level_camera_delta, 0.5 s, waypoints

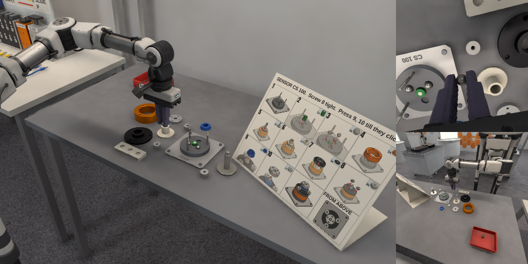R -109 585 915, -1 100 0, -84 0 55, 12. Base. Camera 693, 0 57 82, 100 0 0

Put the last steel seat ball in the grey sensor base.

R610517507500500499496 B500500500
